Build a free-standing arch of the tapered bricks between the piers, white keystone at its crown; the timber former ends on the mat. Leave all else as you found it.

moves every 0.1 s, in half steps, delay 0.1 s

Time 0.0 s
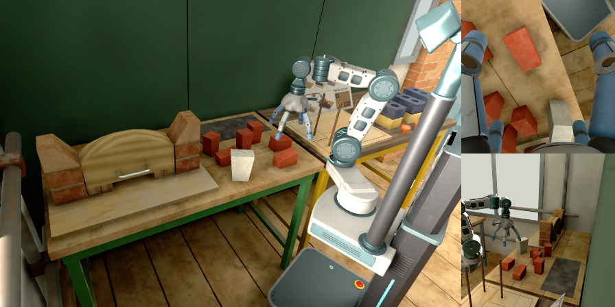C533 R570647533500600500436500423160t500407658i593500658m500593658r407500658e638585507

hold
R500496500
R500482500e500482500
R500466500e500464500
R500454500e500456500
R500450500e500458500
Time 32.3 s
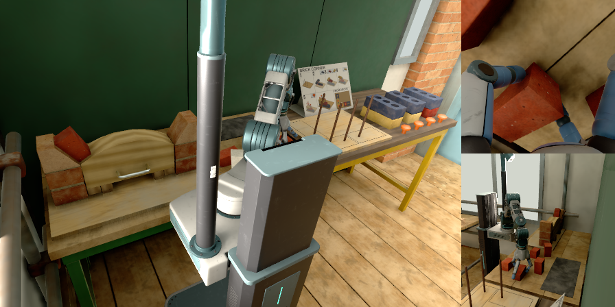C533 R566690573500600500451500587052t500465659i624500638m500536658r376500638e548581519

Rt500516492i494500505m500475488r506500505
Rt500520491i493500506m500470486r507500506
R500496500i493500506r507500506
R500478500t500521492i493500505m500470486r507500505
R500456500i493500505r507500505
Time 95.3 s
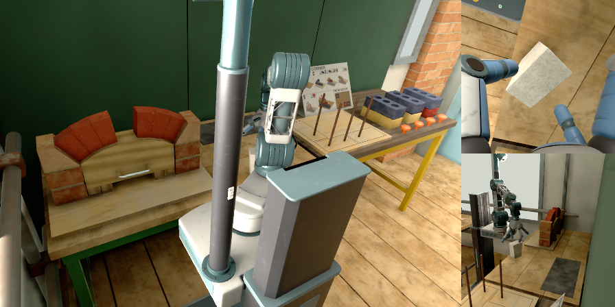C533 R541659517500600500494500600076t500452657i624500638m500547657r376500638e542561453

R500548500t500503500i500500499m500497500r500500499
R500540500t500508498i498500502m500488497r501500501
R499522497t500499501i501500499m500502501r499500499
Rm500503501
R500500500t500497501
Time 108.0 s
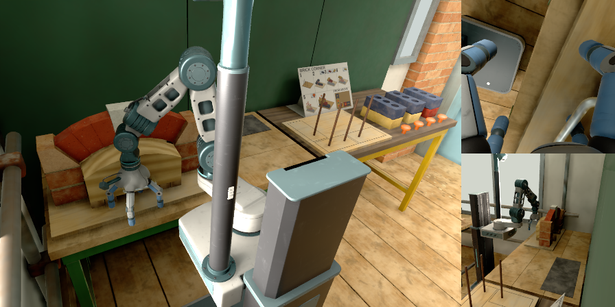C533 R430680442500600500491500600137t500420657i579500657m500576658r421500657e481563450

R527504453m500497501e509500497
R522504462e507502497
R514502476
Rm500497500
hold
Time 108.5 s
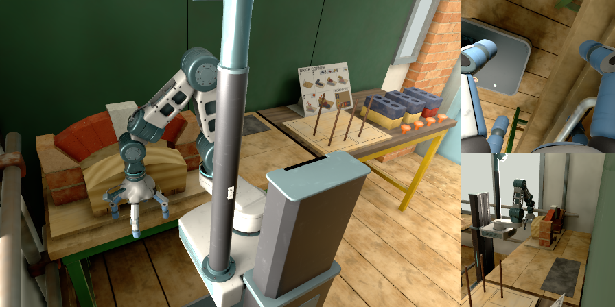C533 R437680430500600500491500600138t500420657i579500657m500578658r421500657e483563449

Rm500497500
Rm500497501
hold
R500496500
R498476503
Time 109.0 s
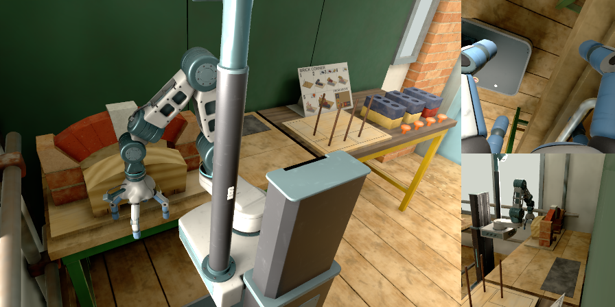C533 R437680430500600500491500600140t500420657i579500657m500580657r421500657e483563449

R495452507
R497430505
R499416502
R500404500m500500499
R501394498m500503499
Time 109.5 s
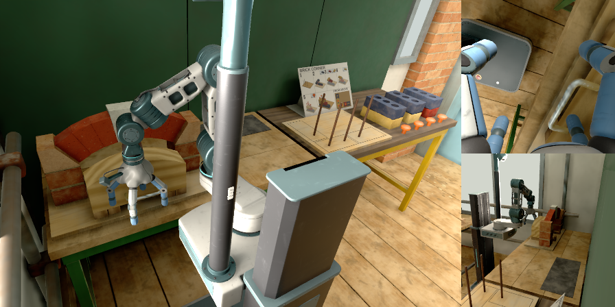C533 R437664431500600500491500600137t500420657i579500657m500576658r421500657e493561453

R499394497
R499402497t500495500i505500500m500508500r494500500e523500516
R498422506501504498500t500488500i512500500m500513500r488500500
R497448522501508498500r489500500
R485476546501514498500
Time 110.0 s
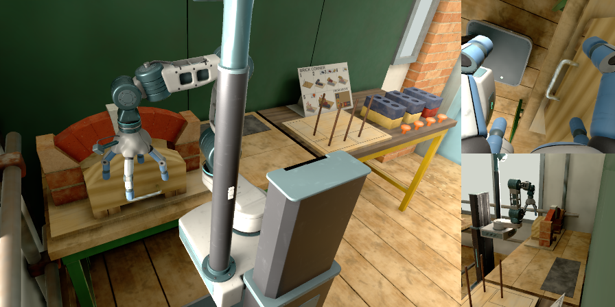C533 R437639431499600500493500600157t500411657i587500657m500587658r413500657e503561457

R478494570501520498500
R476502583500522500500m500501500
R475504585500524500500
R474502584500524500500
R475502582502524501500
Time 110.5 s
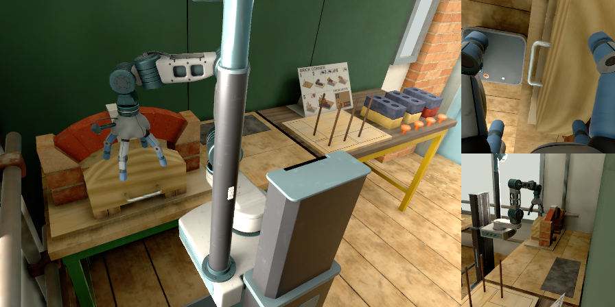C533 R431638451501600499512500599160t500408657i591500657m500592658r409500657e502561458

R481504570502520501500
R485502553502516501500
R492500529
R499500509
R500500500
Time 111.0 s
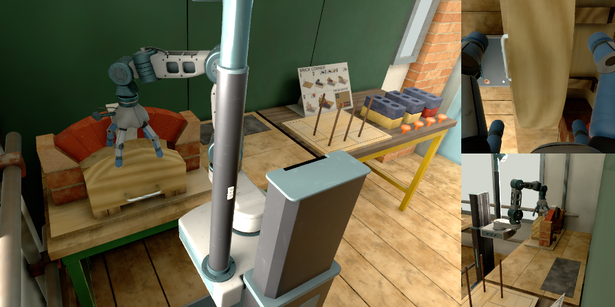C533 R427638465500600500526500597160t500408657i591500657m500592658r409500657e498561459

hold
hold
R500500500500502500500
R500510500
R499528502
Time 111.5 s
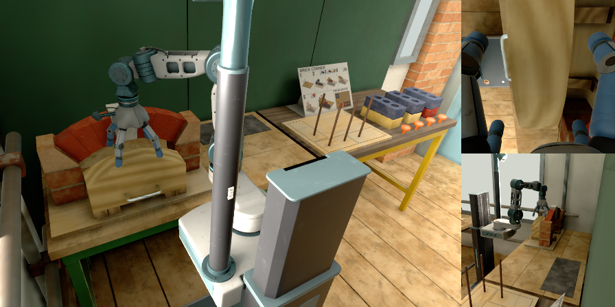C533 R427638465500600500526500596160t500408657i591500657m500592658r409500657e498561459

R498542503t500506500i494500500m500495500r506500500
R499546504
R502544501m500495500
R500538500t500503501i496500501m500496501r504500501
R500528500t500501500i499500500m500499500r501500500
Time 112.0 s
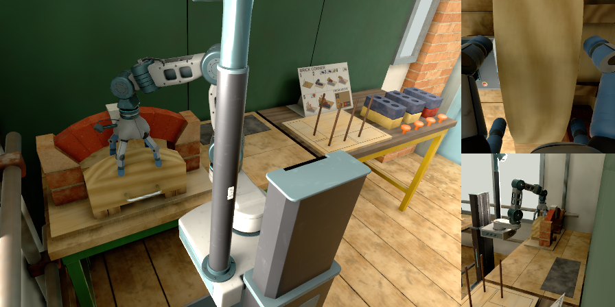C533 R427650465500600500526500596153t500414657i586500657m500586658r415500657e495562460

Rr499500500
Rt500499500i501500500r499500500
Rt500499500
Ri501500500
Rt500512500i489500500m500489500r511500500
R500502500
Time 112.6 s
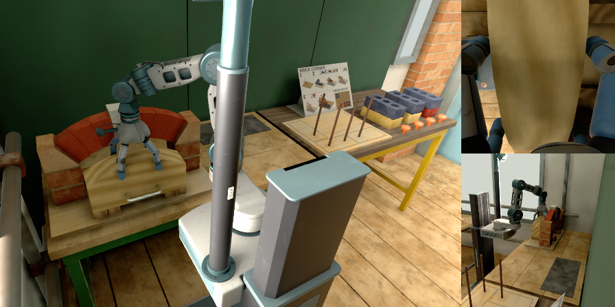C533 R427652465500600500526500596151t500415658i585500658m500585658r415500658e494562460

Rt500511500i489500500m500489500r511500500
R500504500t500498500i489500500m500490500r500500499
Rt500505501i493500501m500494501r507500501
R500504500t500518501i475500501m500477501r526500501
Rt500532499i459500498m500460498r545500498
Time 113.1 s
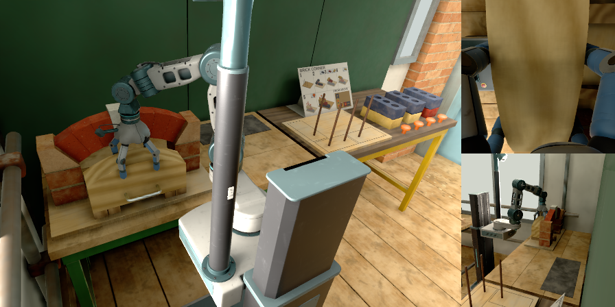C533 R426653465500600500527500596130t500424658i574500658m500574658r424500657e494562460

R500506500t500534498i452500495m500453495r549500495
R500504500t500532498
R500502500
R502492501
R503476502
R518468510
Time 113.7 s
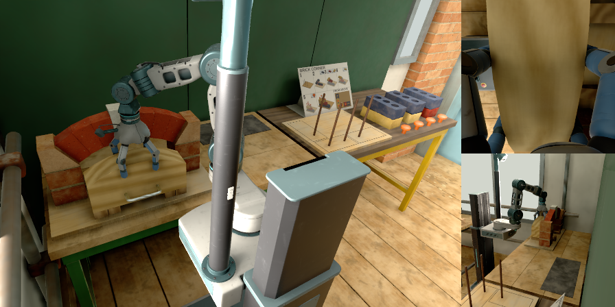C533 R427652465500600500527500596125t500428658i573500658m500572658r427500658e494562460

R538474522
R561482535
R576488545
R581492549
R584494548
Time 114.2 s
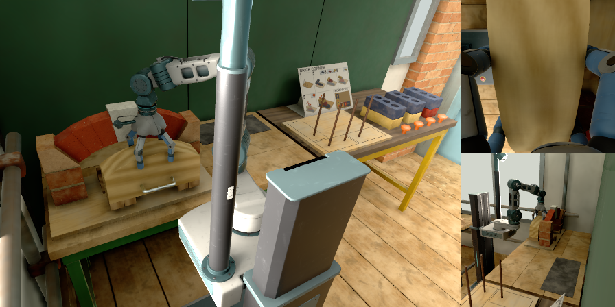C533 R441648474500600500526500597125t500428658i573500658m500572658r427500658e507561461

R584494548
R584494548
R582494550
R582494550
R584496548e552502492
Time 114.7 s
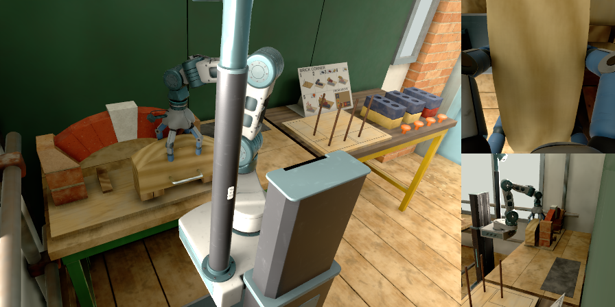C533 R463648487499600500526500597125t500428658i573500658m500572658r427500658e525562459

R582494547
R584494548
R581494549
R584496548
R584496548
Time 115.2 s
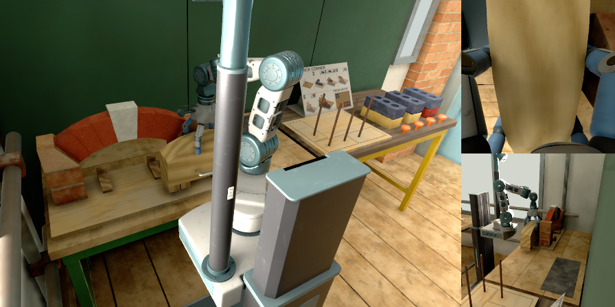C533 R486648501499600500526500597125t500428658i573500658m500572658r427500658e537562455

R582494547
R581494549
R582494550
R582494550
R581494551
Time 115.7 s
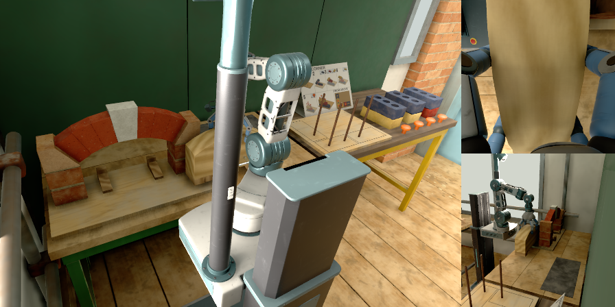C533 R508648514499600499526501597125t500428658i573500658m500572658r427500658e541562453

R576494555
R572494562
R567494568i453499494r547499494
R557494576i453499494r547499494
R548494582i453499494r547499494
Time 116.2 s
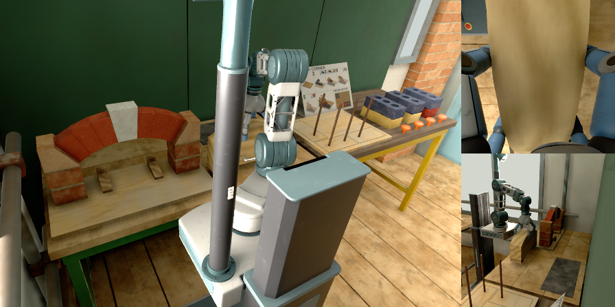C533 R527648528499600499526501597125t500428658i573500658m500572658r427500658e542561462

R536494588i453499495r547499495
R524494592i453499495r547499495
R509494596i453499494r547499494
R496494597i453499494r547499494
R484494596i453498494r547498494
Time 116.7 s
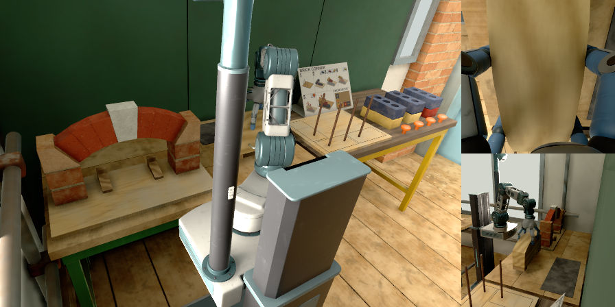C533 R536648555500600499526501596125t500428658i573500658m500572658r427500658e540566483

R476494595i453498494r547498494
R467494594i453498494r547498494
R459494591i453498495r547498495
R460494579i453498495r547498495
R465494561i453498494r547498494
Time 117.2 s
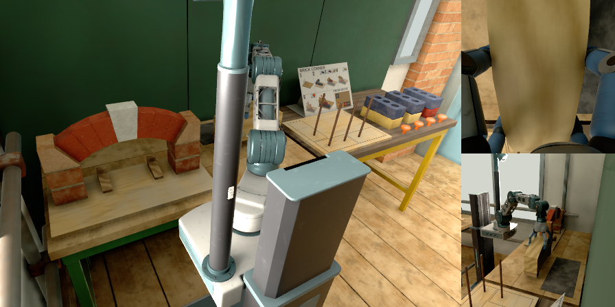C533 R529648580500600499526501596125t500428658i573500658m500572658r427500658e534579506

R477494537i453498494r547498494
R487494515i453498494r547498494
Ri453498494r547498494
Ri453498494r547498494
Ri453498494r547498494
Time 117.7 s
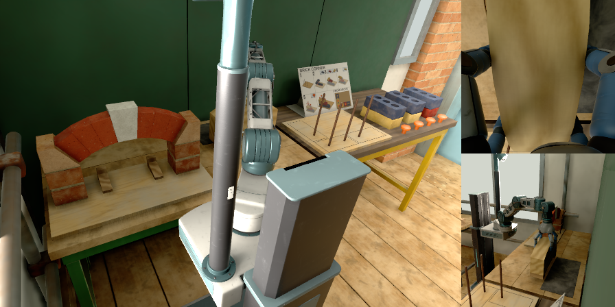C533 R525648587500600500527500596125t500428658i573500658m500572658r427500658e529587515

Ri453498494r547498494
Ri453498494r547498494
R499492497i453498494r547498494
Ri453498494r547498494
Ri453498494r547498494
Ri453498494r547498494
Ri453498494r547498494
Ri453498494r547498494 B501500500
Ri453498494r547498494 B509500500
Ri453498494r547498494 B523500500
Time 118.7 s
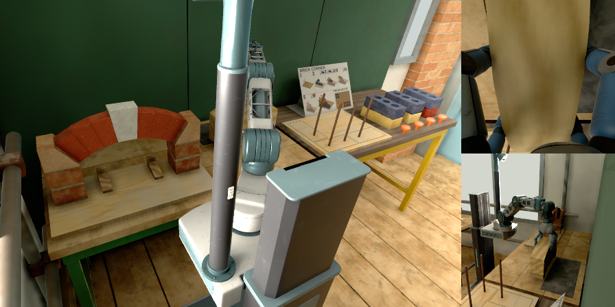C533 R525648587500600500526500596125t500428658i573500658m500572658r427500658e529587515

R496496502i453498494r547498494 B537500500
Ri453498494r547498494 B547500500
Ri453498494r547498494 B551500500
Ri453498494r547498494 B550500500
Ri453498494r547498494 B544500500
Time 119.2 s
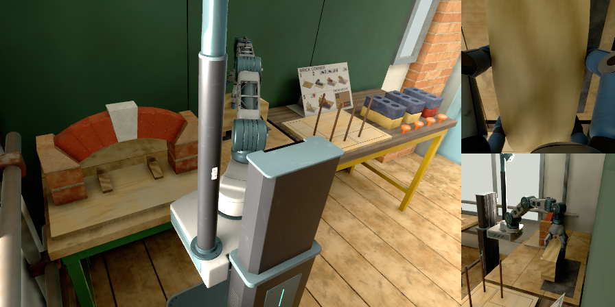C533 R514648605500600500526500596125t500428658i573500658m500572658r427500658e518587532

Ri453498494r547498494 B533500500
Ri453498494r547498494 B517500500
Ri453498494r547498494
Ri453498494r547498494
Ri453498494r547498494
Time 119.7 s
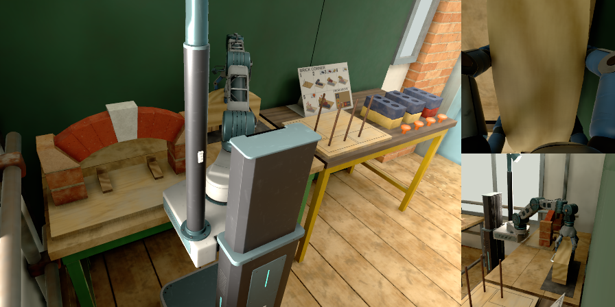C533 R507648617500600500526500596125t500428658i573500658m500572658r427500658e511587545

R497496501i453497494r547497494
Ri453497494r547497494
Ri453497494r547497494
Ri453497494r547497494
Ri453497494r547497494
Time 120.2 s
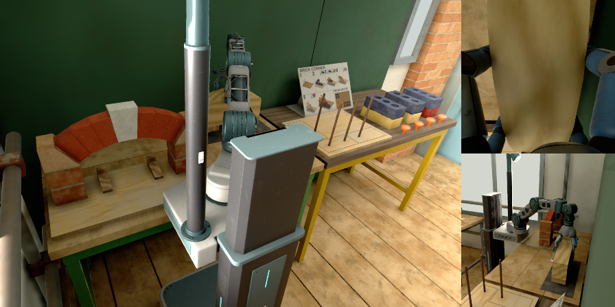C533 R507648617500600500526500596125t500428658i573500658m500572658r427500658e511587545

Ri453497494r547497494
Ri453497494r547497494
R501496498i453497494r547497494
R504510498i453497494r547497494
R505522496i453497494r547497494
R502522497i453497494r547497494
R499516497i453497494r547497494
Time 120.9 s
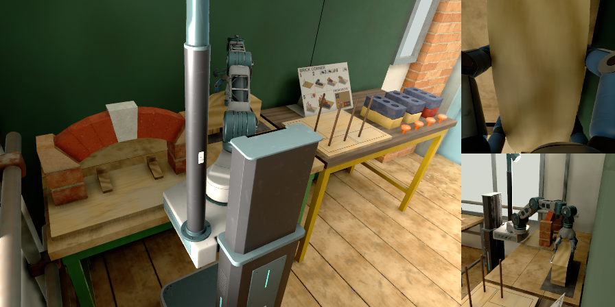C533 R508653617500600500526500596125t500428658i573500658m500572658r427500658e511587545

R499512497i453497494r547497494
R501510498i453497494r547497494
Ri453497494r547497494
R501500498i453497495r547497495
R500500500i453497495r547497495
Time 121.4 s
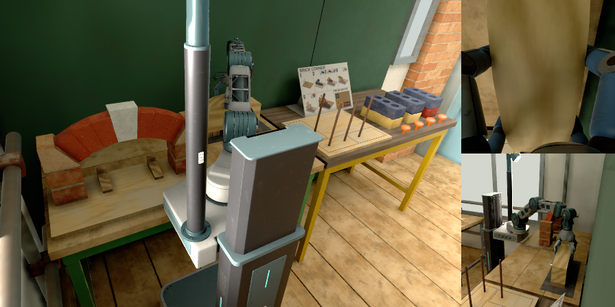C533 R508656617500600500526500596125t500428658i572500658m500572658r427500658e512587545

Ri453497494r547497494
R500506500t500522500i466498499m500467499r533498499
R500504500t500506501i490499501m500490501r510499501
Rt500499500i501500500m500501500r499500500
R500502500t500497500i503500500m500503500r497500500
R500500500t500495500i505500500m500505500r495500500
Rt500481500i518500500m500519500r482500500
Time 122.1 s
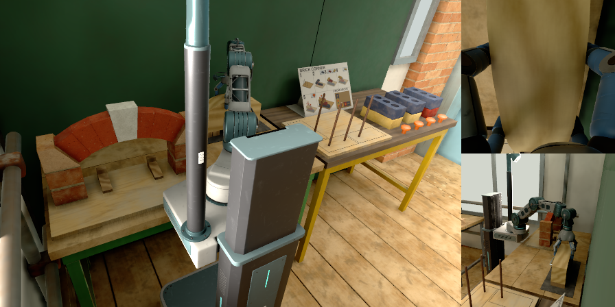C533 R508656617500600500526500596132t500424657i576500658m500576658r424500658e512587545

R500492500t500479499i519500499m500520499r481500499
R500470500t500487499i514500499m500514499
R500448500t500498499i504500499m500504499r496500499
R499434497t500502500m500499500
R501432488e486486493
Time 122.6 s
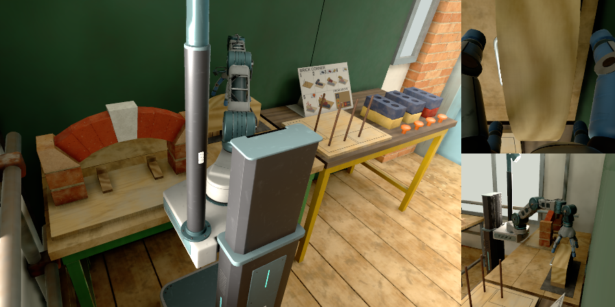C533 R508648617500600500526500596160t500406657i594500657m500595657r405500657e511586545

R501444464e484458467
R498458440
R501472413
R504482399
R502484392
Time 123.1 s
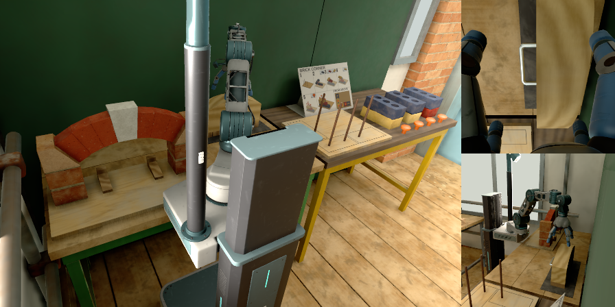C533 R508636602500600501526499596160t500406657i594500657m500593658r406500657e510574532

R500484398
R502488416
R503492443
R500498471
hold
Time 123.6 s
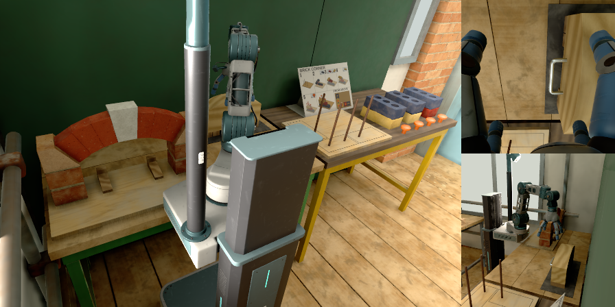C533 R509633580500600501526499596160t500406657i594500657m500593658r406500657e512563508

hold
hold
hold
hold
R501498503
hold
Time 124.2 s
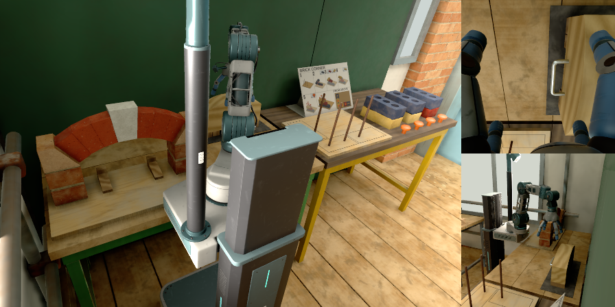C533 R509633580500600500526500596160t500406657i594500657m500593658r406500657e512563508

hold
hold
hold
hold
hold
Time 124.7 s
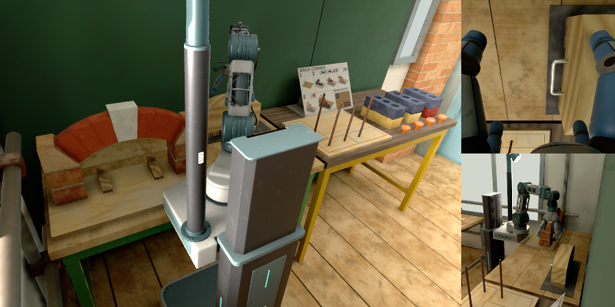C533 R509633580500600500526500596160t500406657i594500657m500593658r406500657e512563508

hold
hold
hold
